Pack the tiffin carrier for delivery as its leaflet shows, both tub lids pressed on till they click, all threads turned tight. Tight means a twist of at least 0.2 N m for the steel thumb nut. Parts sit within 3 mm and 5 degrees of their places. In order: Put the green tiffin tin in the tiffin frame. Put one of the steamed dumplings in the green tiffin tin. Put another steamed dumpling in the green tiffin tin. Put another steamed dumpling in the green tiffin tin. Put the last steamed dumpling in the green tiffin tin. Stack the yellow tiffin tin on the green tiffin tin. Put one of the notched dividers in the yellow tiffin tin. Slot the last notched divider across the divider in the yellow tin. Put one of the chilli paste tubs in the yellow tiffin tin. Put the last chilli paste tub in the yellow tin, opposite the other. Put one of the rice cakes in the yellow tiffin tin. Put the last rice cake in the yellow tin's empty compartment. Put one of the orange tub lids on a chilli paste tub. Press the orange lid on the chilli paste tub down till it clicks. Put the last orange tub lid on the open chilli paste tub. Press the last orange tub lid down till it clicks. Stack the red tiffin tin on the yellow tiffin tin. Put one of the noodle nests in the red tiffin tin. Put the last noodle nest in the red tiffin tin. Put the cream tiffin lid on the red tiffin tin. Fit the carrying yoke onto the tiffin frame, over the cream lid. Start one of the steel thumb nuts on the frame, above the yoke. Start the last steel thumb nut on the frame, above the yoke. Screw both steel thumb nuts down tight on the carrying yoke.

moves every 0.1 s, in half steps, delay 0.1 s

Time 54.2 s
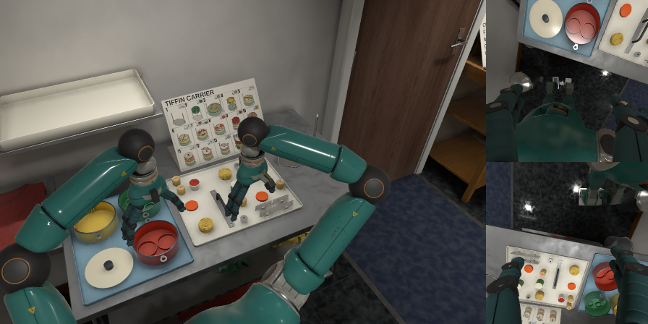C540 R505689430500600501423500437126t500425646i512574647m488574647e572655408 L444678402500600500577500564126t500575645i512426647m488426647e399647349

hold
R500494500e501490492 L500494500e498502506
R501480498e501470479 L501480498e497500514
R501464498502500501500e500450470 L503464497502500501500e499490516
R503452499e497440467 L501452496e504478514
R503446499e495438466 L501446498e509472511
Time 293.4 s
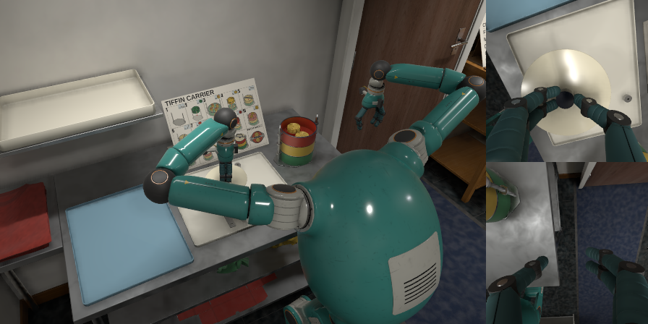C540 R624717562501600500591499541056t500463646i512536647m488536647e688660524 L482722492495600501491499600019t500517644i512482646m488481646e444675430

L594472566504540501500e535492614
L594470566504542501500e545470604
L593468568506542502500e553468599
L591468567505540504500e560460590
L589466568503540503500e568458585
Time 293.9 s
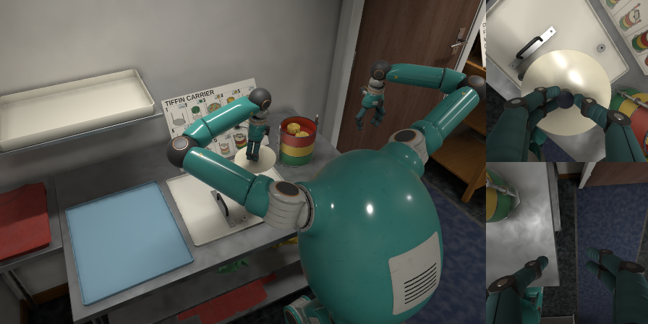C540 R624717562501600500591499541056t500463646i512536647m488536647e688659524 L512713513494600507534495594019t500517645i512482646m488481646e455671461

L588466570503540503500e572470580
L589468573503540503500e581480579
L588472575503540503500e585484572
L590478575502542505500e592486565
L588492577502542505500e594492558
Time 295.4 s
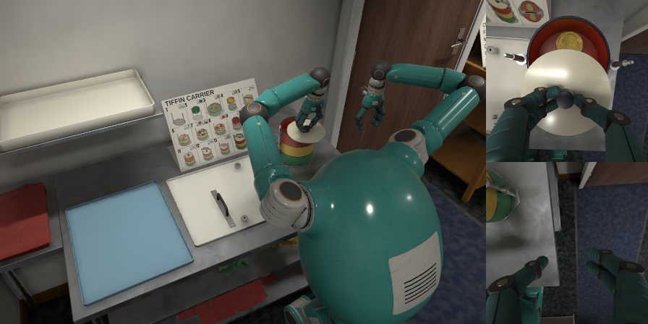C540 R624717562501600500591499541056t500463646i512536647m488536647e688659524 L561715553493599515591500542019t500517645i512482646m488481646e507666497

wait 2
L492496523497500501500
L484496545495500502500
L482498551496500501500
L479502548
L483506538
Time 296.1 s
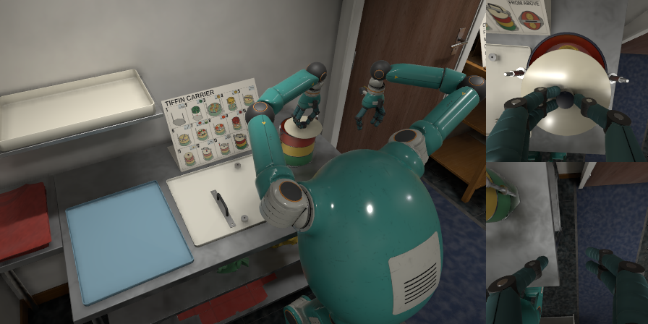C540 R624717562501600500591499541056t500463646i512536647m488536647e688659524 L559715561492599512591502542019t500517645i512482646m488481646e513667498

L486512527
L494516513
L499518504
L500510500
L500504500t500492497i500505499m500510497
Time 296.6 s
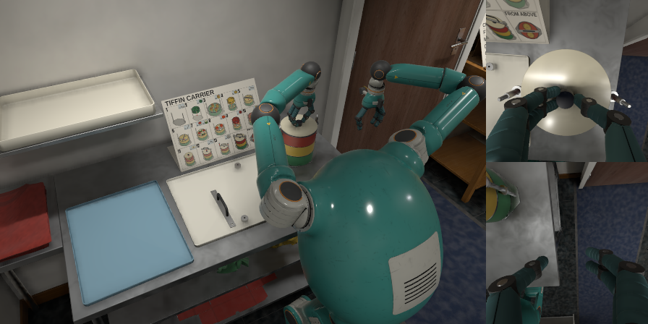C540 R624717562501600500591499541056t500463646i512536647m488536647e688659524 L556718567492599512591502542019t500517645i512482646m488481646e516669499

L500500500t500497499i500502500m500503499
Lt500501500i500499500m500499500
Lt500502500i500498500m500498500
Lt500503500i500496500m500497500
Lt500503500m500497500
hold
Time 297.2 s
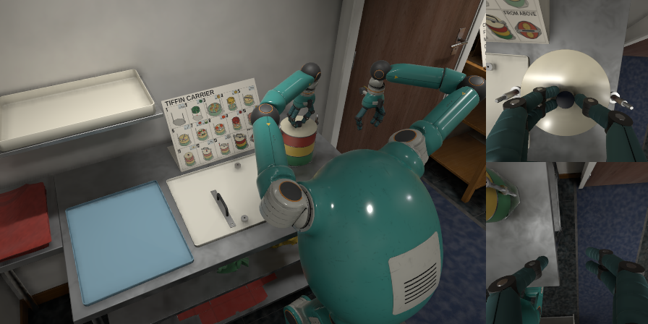C540 R624717562501600500591499541056t500463646i512536647m488536647e688659524 L556719567492599513591502543024t500520645i512480646m488478647e516669499

Lt500503500i500498500
hold
hold
Lt500501500i500499500
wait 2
R473504486502500501500t500501500m500499500 L484474486498500499500
R443510470i500499500 L465448471
R417512459504500501500t500505499i500497499m500497499 L440442452498498499500
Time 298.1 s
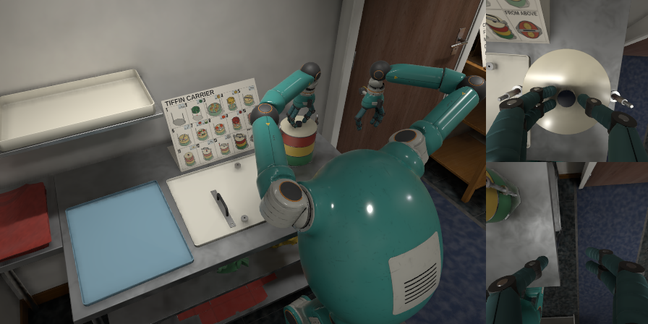C540 R624717561501600500591499541056t500463646i512536647m488536647e687660525 L556718567492599512591502542031t500525645i512476646m488476647e514668499

R404514452503500503500t500503500i500497500m500497500 L423450435498496499500
R401516449503500503500t500503500 L413466428498496499500
R399516448t500501500i500498500m500498500 L410482423496498499500
R399516450503500503500t500503500i500498500m500498500e405524567 L408496422494498498500
R399516448503500503500t500501500i500498500m500498500e397518560 L406502421497496497500
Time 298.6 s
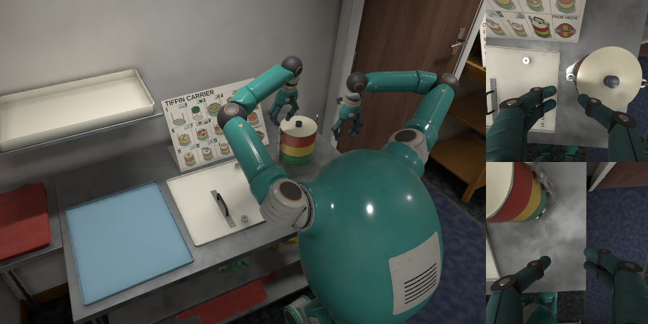C540 R599721550499600504591499541049t500467646i512533646m488533647e671667543 L536705551493599512589501545031t500525645i512476646m488476647e487662489

R401516449504500501500t500503500i500498500m500497500e384520553 L406510421496496499500
R401516451504500501500t500501500i500498500e379518543 L408512422496496499500
R401516451503500503500t500503500i500498500 L408516424494496498500
R399514450505500504500t500501500i500498500m500498500 L408514424496496499500
R401518449t500503500m500498500 L410516423496496499500
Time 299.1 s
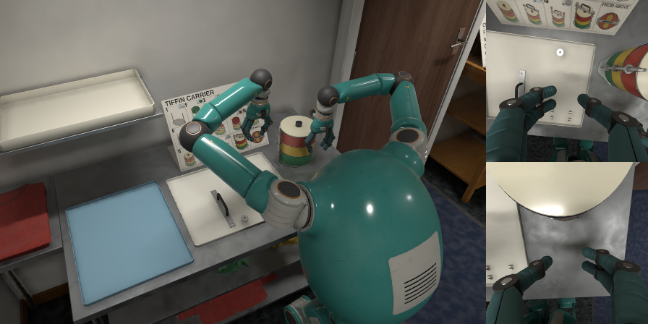C540 R567726535497600508591499541043t500470646i512530646m488530647e639672557 L508707528495599509588501548031t500525645i512476646m488476647e462665468

R401516449503500503500t500501500i500497500m500497500 L410510423497494497500
R399516448505500504500t500503500i500498500 L408506424495494496500
R399516450505500504500t500501500i500497500m500498500 L409502426494494498500
R401516451505500504500t500503500i500499500m500498500e389500466 L410500425496492499500
R401516449505500504500t500504499i500498500m500497500 L410500425496492499500
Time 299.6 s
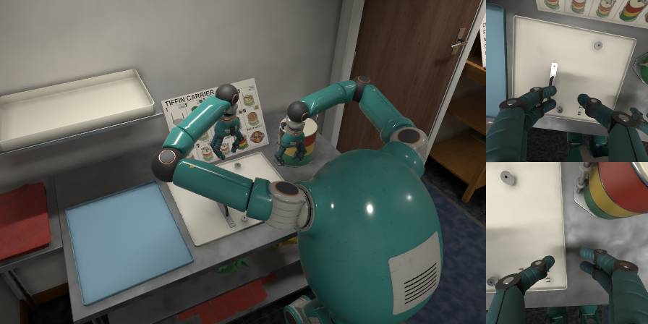C540 R542730523496599512591499541038t500472645i512528646m488527647e604676555 L484709509497600506586500552031t500525645i512476646m488476647e447668440

R401514449t500501500i500499500m500499500 L410500425496492499500
R399514450503500503500t500503499i500497499m500497499 L407502426496492499500e503480398
R399516450505500504500t500500501i500500501m500499500 L408506424497494497500
R401516449505500504500t500503500i500498500m500497500 L410506425497494497500
R401516449504500506500t500501501 L410506425496494499500
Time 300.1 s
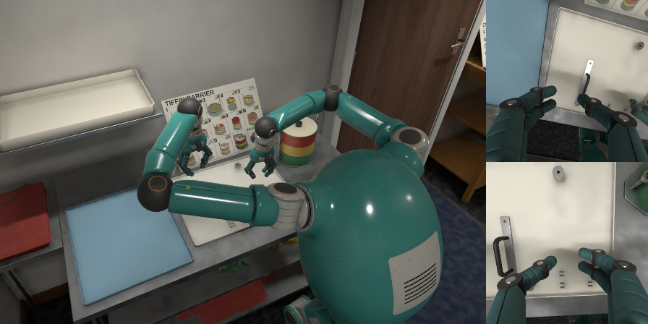C540 R510735508494598516591499540031t500476645i512525646m488524646e575677541 L456710486499600503581500558031t500525645i512476646m488476647e446664411

R401518451t500502500m500499500 L409508426497494501500
R402520452503500503500t500504499i500496500m500497500 L413508428498494499500
R411520457505500504500t500501499i500500501m500500501 L420506432498496499500
R431516466t500504499i500498500m500497500 L436504446498496499500
R455512478t500498501m500499500 L457502464
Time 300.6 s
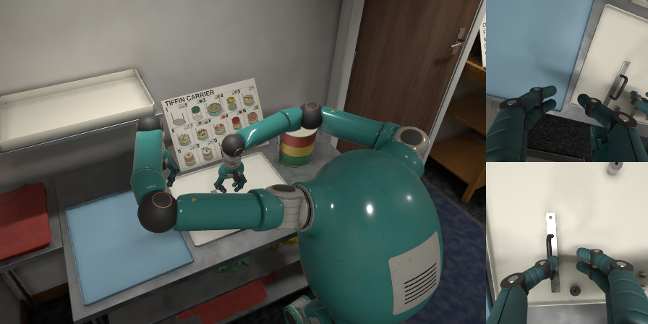C540 R483740495492598520592499540025t500479645i512522646m488521646e555680517 L431712466500600500578500563031t500525645i512476646m488476647e451661393

R477506492501498503500m500499500 L479500482
Ri500499500m500501500 L493500496
Rt500499500
R500500500
hold
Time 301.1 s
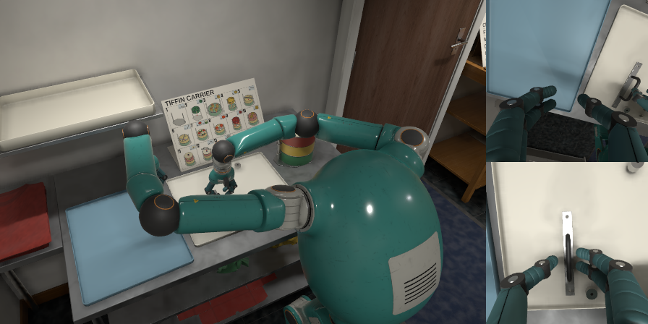C540 R477742493491597521591500541026t500478646i512521646m488521647e551681509 L425713461500600500577500563031t500525645i512476646m488476647e452660391

hold
hold
R500516506t500502500i500499500m500499500
R499530510500502500500t500505498i500497499m500496499
R499532508t500501500i500500501m500499500
R501528504t500503499i500498499m500497499
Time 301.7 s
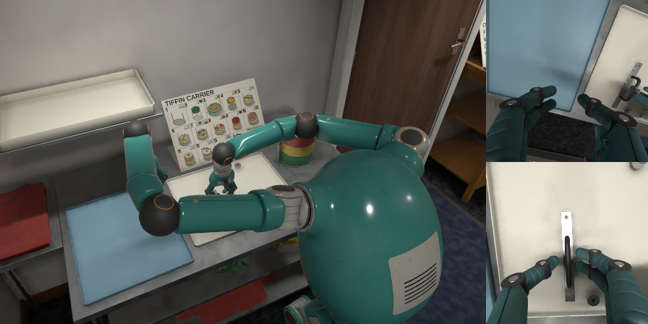C540 R477746494491597521592500540022t500480645i512520646m488520646e551683510 L425713461500600500577500563031t500525645i512476646m488476647e452660391

R499516502t500501501i500498500m500498500
R500504500t500501500i500498500m500499500
Rt500503499i500497499m500497499
Rt500500501i500501500m500501500
Rt500503500i500498500m500498500
Rt500501501i500499501m500499501
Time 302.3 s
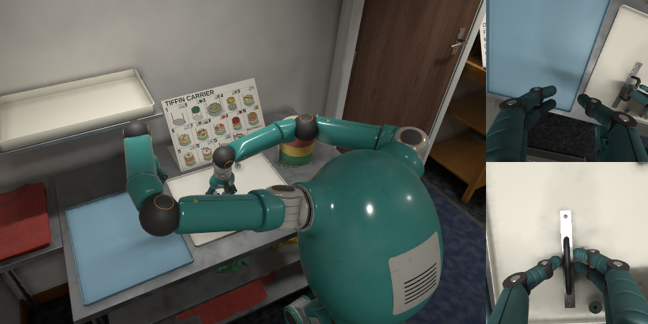C540 R477749494491597521592500540018t500482645i512518646m488517646e552685510 L425713461500600500577500563031t500525645i512476646m488476647e452660391

Rt500504500i500497501m500497501
Rt500504500i500496500m500496500
Rt500505500i500495500m500495500
Rt500504500i500495500m500495500
Rt500505500i500495500m500495500
Rt500499500i500498500m500500499
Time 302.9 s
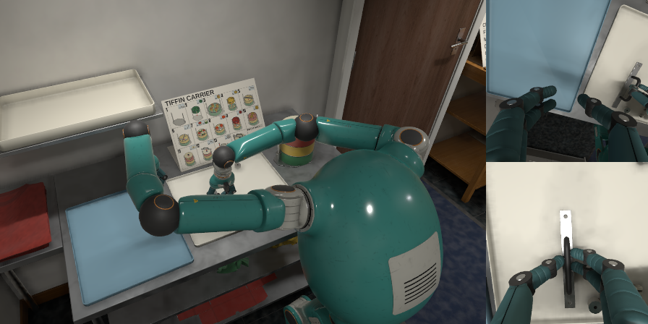C540 R477749494491597521592500540007t500488646i512513647m488513647e552685510 L425713461500600500577500563031t500525645i512476646m488476647e452660391

Rt500504498i500498499m500498499
Rt500507497i500496498m500495498
Rt500509496i500495497m500494498
Ri500494498m500494498
hold
Rt500507497
hold
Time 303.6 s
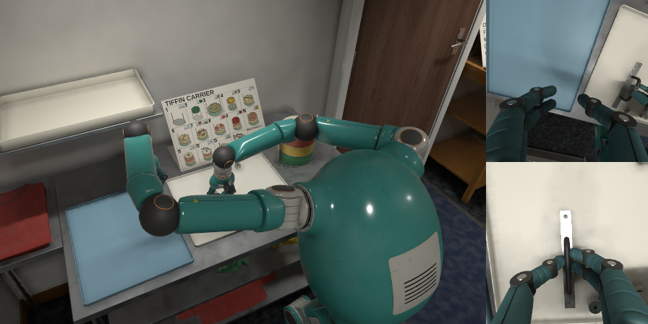C540 R477749494491597521592500540005t500489645i512512647m488512646e552685510 L425713461500600500577500563031t500525645i512476646m488476647e452660391

R500498500
R500480500
R502462505498502499500
R514458520498510499500
R527460537496520501500
R541452554496528501500
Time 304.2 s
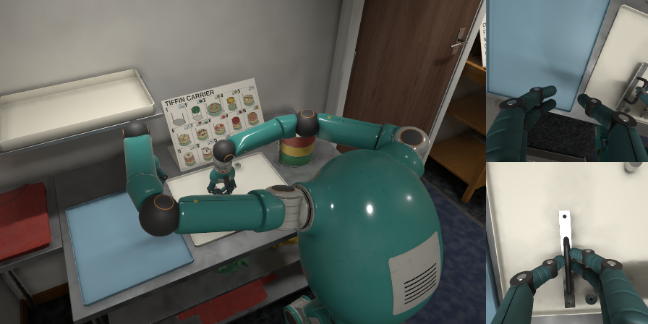C540 R479743496492598520593500537005t500489645i512512647m488512647e553682512 L425713461500600500577500563031t500525645i512476646m488476647e452660391

R552442571496534501500
R556436576496538501500
R558434577496538499500
R556432576495538496500
R556432578497538497500
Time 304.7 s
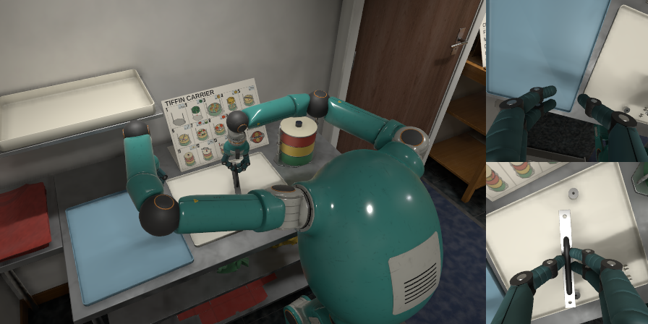C540 R493727514496598518600503506005t500489645i512511647m488512647e565673530 L425713461500600500577500563031t500525645i512476646m488476647e452660391

R556434578498536499500
R555434580498536499500e553460537
R556436578497536497500e554448527
R559438582499536496500e552440520
R563442581501538496500e557448520 L500500500
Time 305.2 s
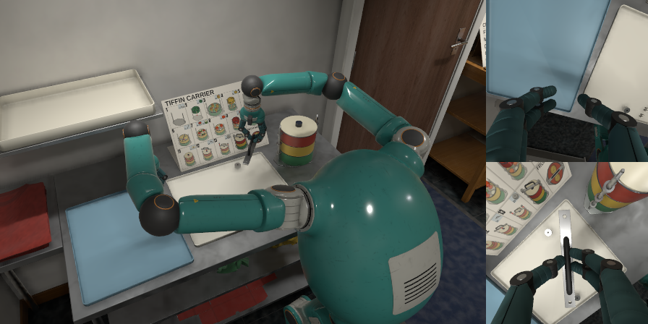C540 R510708536503599515595502470005t500489645i512511647m488512647e580662541 L425713461500600500577500563031t500525645i512476646m488476647e452660391

R569452581499542496500e559454518
R575456578501542498500e564456518 Le501492498
R584474575501544496500e567474521
R590492571502546494500e568476517
R591496567504548495500
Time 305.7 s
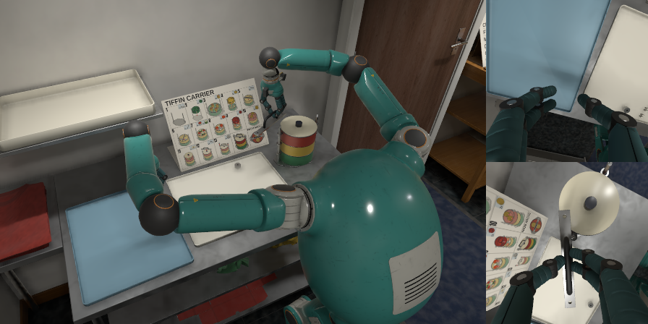C540 R531696557511599513577500436005t500489645i512511647m488512647e597650546 L425713461500600499577500563031t500525645i512476646m488476647e452660391

R589504562504546495500
R580518557504542495500
R558516545503530497500
R536514529503520497500
R518508515
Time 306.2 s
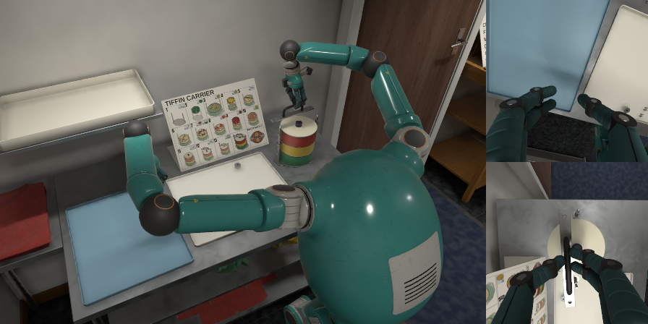C540 R553698573519598509545500411005t500489645i512511647m488512647e614649551 L425712461500600500577500563031t500525645i512476646m488476647e452660391

hold
R500500500500500500500
hold
hold
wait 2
R506502487498500499500
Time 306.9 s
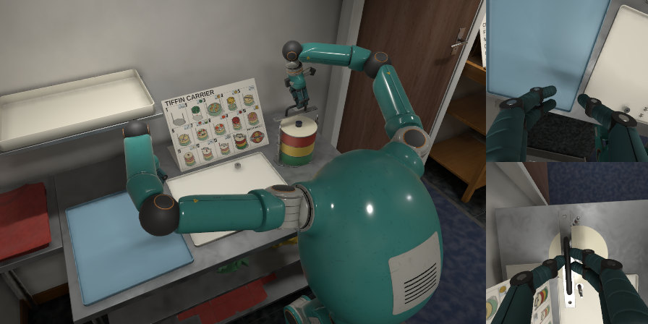C540 R556699575520597509541500409005t500489645i512511647m488512647e616650551 L425713461500600500577500563031t500525645i512476646m488476647e452660391

R513506475496502501500
R514506473496502501500
R512506477496502499500
R506504487
hold
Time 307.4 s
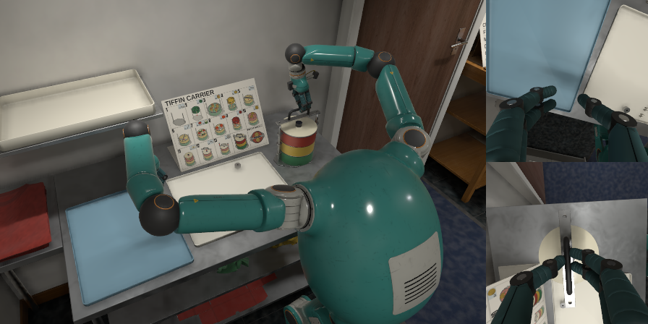C540 R558701569521598507540498408005t500489645i512511647m488512647e619650552 L425712461500600500577500563031t500525645i512476646m488476647e452660391

hold
hold
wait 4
R500500500499498502500
R500502500
R500506500
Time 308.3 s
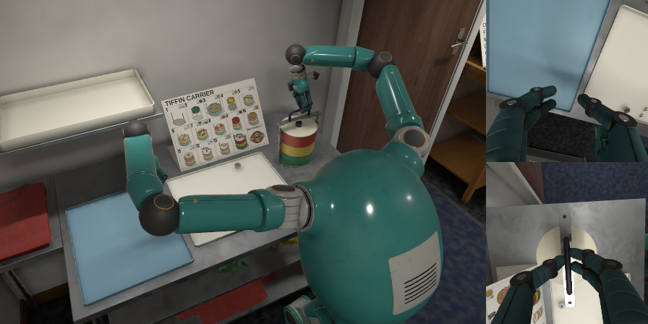C540 R558701569520598506541497409005t500489645i512511647m488512647e619650552 L425713461500600500577500563031t500525645i512476646m488476647e452660391

R500508500
R501510498t500506498i500493497m500493498
R501512498
R500512500
R500510500
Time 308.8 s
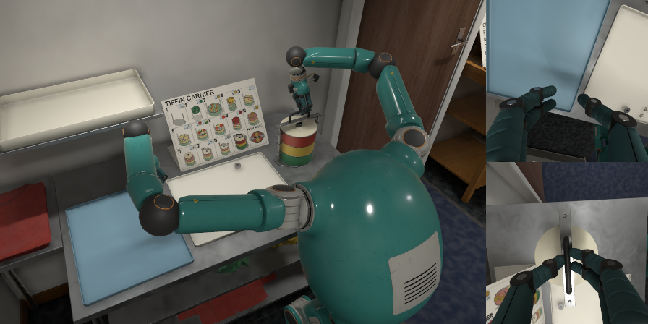C540 R558703568520598506541497409005t500489645i512511646m488511647e620651552 L425713461500600500577500563031t500525645i512476646m488476647e452660391

R500508500
hold
R500502500
hold
hold
